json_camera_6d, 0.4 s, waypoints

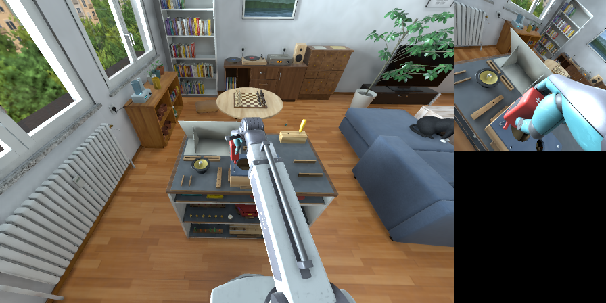R 41 -19 831, -3 73 68, -26 -67 70, 36, tips 20 19 122, 23 70 123, 5 69 123, -8 29 64, -17 31 56. Base. Camera 879, 0 -73 -69
{"arm": {"position": [0.041, -0.019, 0.831], "rotation": [-0.964, 0.162, -0.212, -0.265, -0.666, 0.697], "gripper": 0.036, "thumb": [0.020, 0.019, 0.122], "index": [0.023, 0.070, 0.123], "middle": [0.005, 0.069, 0.123], "ring": [-0.008, 0.029, 0.064], "little": [-0.017, 0.031, 0.056]}, "base": [0.000, 0.000, 0.000]}

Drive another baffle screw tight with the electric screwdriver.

{"arm": {"position": [0.043, -0.082, 0.846], "rotation": [-0.997, 0.033, -0.074, -0.076, -0.690, 0.720], "gripper": 0.021, "thumb": [0.019, 0.049, 0.113], "index": [0.022, 0.055, 0.119], "middle": [0.005, 0.055, 0.118], "ring": [-0.008, 0.029, 0.063], "little": [-0.016, 0.031, 0.058]}, "base": [0.000, 0.000, 0.000]}
